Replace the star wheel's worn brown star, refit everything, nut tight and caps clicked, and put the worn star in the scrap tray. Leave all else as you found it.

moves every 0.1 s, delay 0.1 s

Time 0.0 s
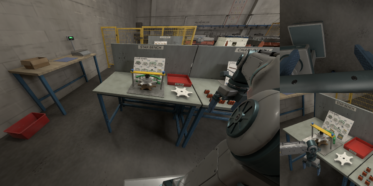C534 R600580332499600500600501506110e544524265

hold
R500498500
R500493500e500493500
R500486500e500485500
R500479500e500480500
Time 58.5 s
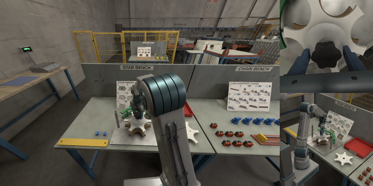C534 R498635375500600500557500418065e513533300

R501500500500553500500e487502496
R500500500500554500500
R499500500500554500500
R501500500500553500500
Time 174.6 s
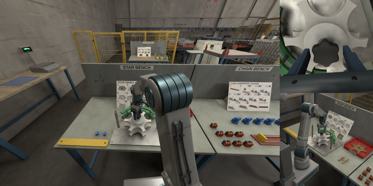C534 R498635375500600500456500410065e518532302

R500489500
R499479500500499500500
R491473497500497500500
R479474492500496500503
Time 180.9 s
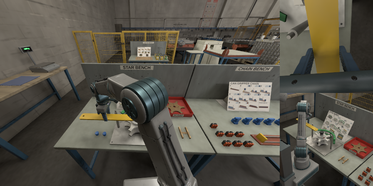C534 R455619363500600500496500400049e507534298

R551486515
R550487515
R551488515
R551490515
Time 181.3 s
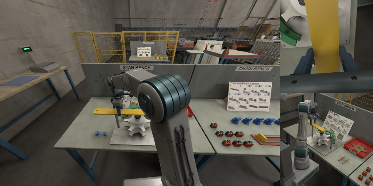C534 R477614369500600500496500400049e516530295

R551494515
R549499515
R539508512
R526515508
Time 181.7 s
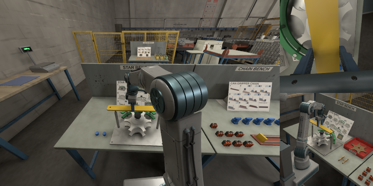C534 R496616375500600499496499400049e522529295

R512515503
R504510501
R501505500
hold
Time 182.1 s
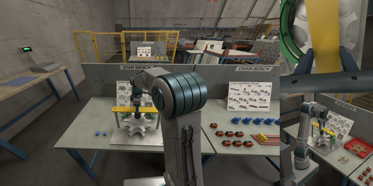C534 R498620375500600500496500400049e522530297

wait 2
R499500499
R499501499
R499502499
R500503499
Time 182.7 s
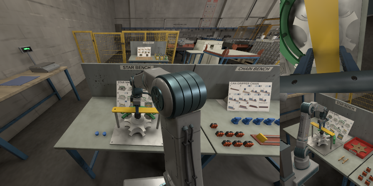C534 R498620375500600500496500400049e522530297

R500505500
R500505500
R500505499
R500505499
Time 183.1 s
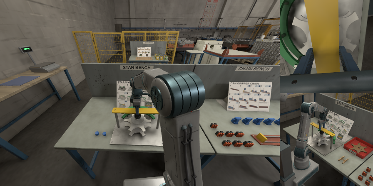C534 R498623375500600500496500400049e522530297

R500505499
R500505499
R500505499
R500505499
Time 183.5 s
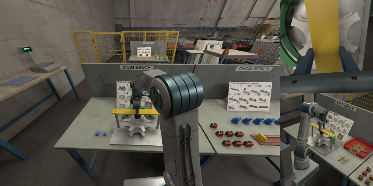C534 R498625375500600500496500400049e521530298

R500504499
hold
hold
hold
R500499500500500500500
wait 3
R500500500500500500514
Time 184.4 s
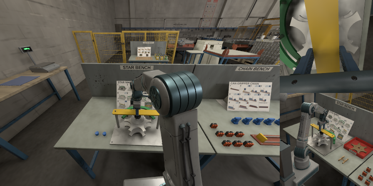C534 R498626375500600500496500400049e521530299

hold
hold
hold
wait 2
R500491499
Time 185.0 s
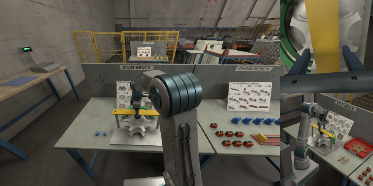C534 R498626375500600500496500400063e521530299

R498482499500499499500
R488475497500496499500
R475475494500493500483
R461481492500491500500
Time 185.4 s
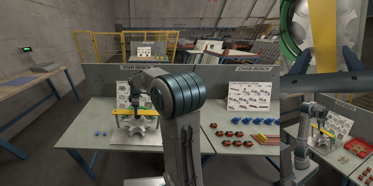C534 R492617374500600500501500400047e521529296

R451489489500491500500
R446497488500490500500
R446502489500490500500
R447506489500490500500
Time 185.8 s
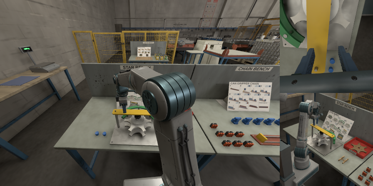C534 R470614369501600500516500401046e514531297

R447510489499491501500
R448515488500490501500
R451521489500490500500
R456530490500490500500
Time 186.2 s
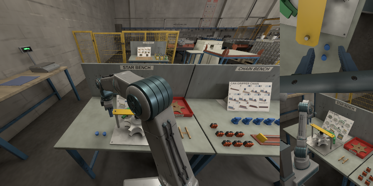C534 R448620365501600500530500405046e504537302

R462538492500490501500
R470544494500490501500
R477548495500491501500
R484551496500491500500
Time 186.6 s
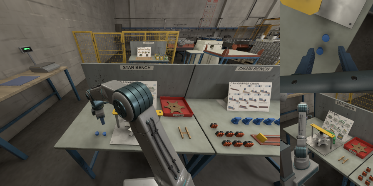C534 R434639362500600500544499410046e494545308

R490549497500491500500
R495540499500493501500
R499528500501495501500
R501514500
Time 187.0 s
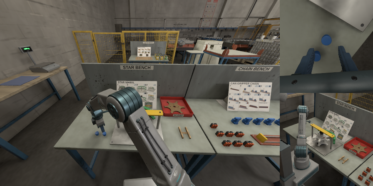C534 R431656361500600500553500415046e488551312

R500504500500499500500
hold
hold
R501507500
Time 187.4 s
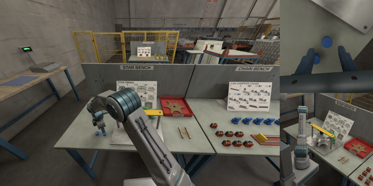C534 R431658361500600500554500416046e488552313

R501515500
R501522500
R501524500
R500522500
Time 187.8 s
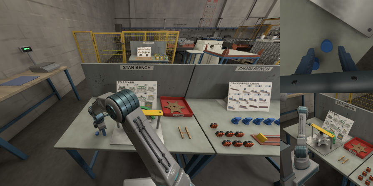C534 R432667361501600500554499416046e485555315

R500518500
R500514500
R501511500
hold
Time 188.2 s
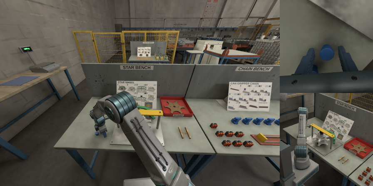C534 R432672361501600500554500416046e483558317

hold
hold
R500500500500500501468
hold
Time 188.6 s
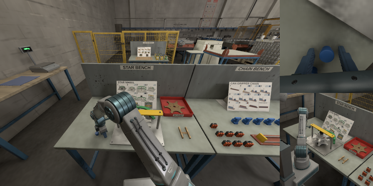C534 R432673361500600500554500416029e483558317

R500500500500500500500
hold
hold
hold
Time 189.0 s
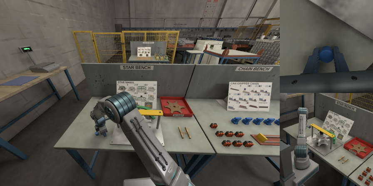C534 R432673361500600500554500416026e483558317

R501491500
R501481500
R501469500
R500460500
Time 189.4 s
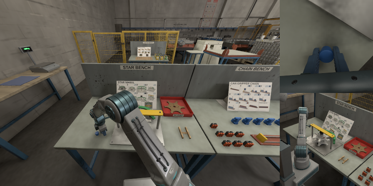C534 R432663361500600500554500416025e486555315

R501454501
R503451502
R506449504
R510449505
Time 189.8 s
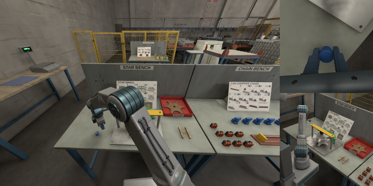C534 R434642362500600500554500416025e492547310

R514451509
R519455512
R525460516
R531465519
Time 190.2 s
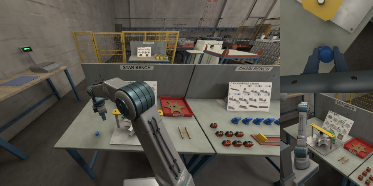C534 R441625367500600500554500416025e500541306

R535472523
R535479523
R528491518
R518502511
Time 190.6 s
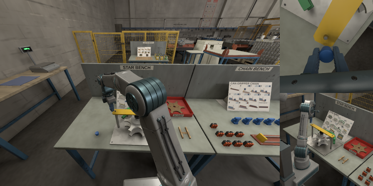C534 R455616376499600499554500416025e506538307

R508508505
R502508502
R501505500
hold
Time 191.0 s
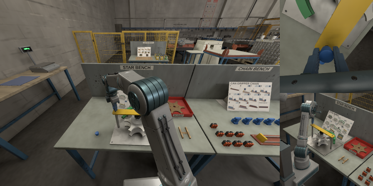C534 R457619377500600500554500416025e507538308

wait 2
R499501500
Re502500502
R499503500
R500504500
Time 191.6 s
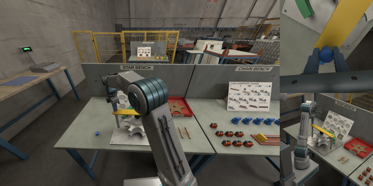C534 R457619377500600500554500416025e507539309

R500505500
R500506500
R500506500
R500506500
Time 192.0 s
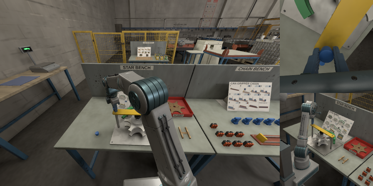C534 R457622377500600500554500416025e507539309

R500506500
R500506500
R500507500
hold
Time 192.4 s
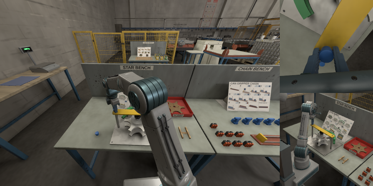C534 R457623377500600500554500416025e506539310

hold
hold
R500503500
R500499500
R500498500
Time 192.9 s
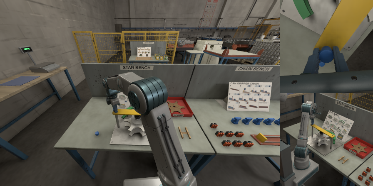C534 R457623377500600499554499416025e507539309

R500497500
hold
hold
R500500500
hold
hold
hold
R500500500500500500515
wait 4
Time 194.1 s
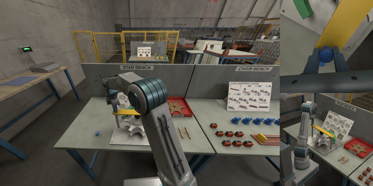C534 R457623377500600499554500416025e507539309

hold
hold
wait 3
R500488500
R499477500
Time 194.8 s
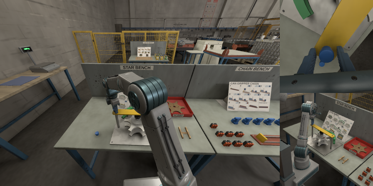C534 R457622377500600499554500416040e507539309

R495472498501497500500
R489477495501494500500
R476493491500491500500
R465511487499489500505
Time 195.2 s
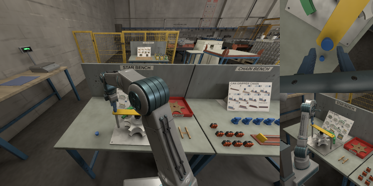C534 R451613375500600500560500420040e505539308

R459526485500487500500
R459532484500486500500
R461536484500486500500
R462538486500486500500
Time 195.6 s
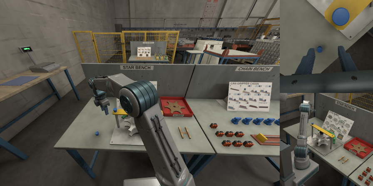C534 R434626369500600500575500434045e496545311

R464541487500486500500
R468543488500486501500
R473546489500486501500
R479547492500487500500
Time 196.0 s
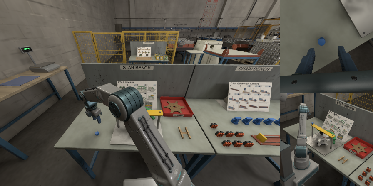C534 R420645363500600499587500451045e486554315

R487539495501490500500
R494528498501493501500
R499513499500496501500
hold
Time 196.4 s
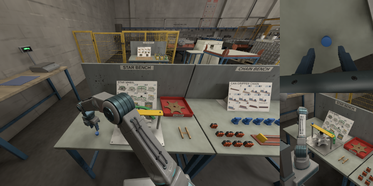C534 R416657362500600500592500462045e481560317

hold
hold
hold
R501508500500501500500
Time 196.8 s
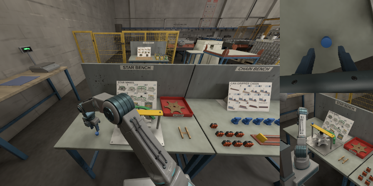C534 R416657362500600500592500462045e482560317

R501516500
R500522499
R499524500
R500522500
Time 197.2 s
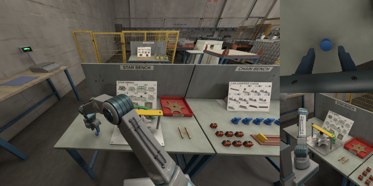C534 R416664362500600500592500461045e479563319

R500518500
R501514499
R501511500
R500506500
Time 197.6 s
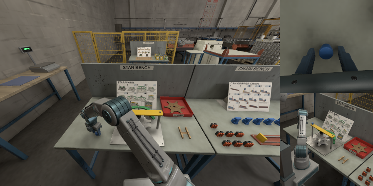C534 R417672362500600500592500461045e478566320

R500502500
hold
R501500500500500500469
hold
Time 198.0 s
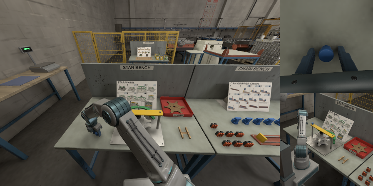C534 R417673362500600500592500461043e478567320

hold
R500499500
hold
hold
R500500500
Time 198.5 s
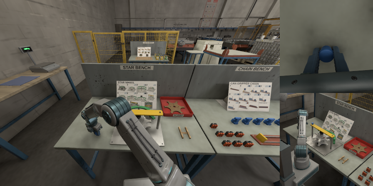C534 R416673362500600500592500461025e478567320

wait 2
R500490500
R501480500
R502468499
R506462499
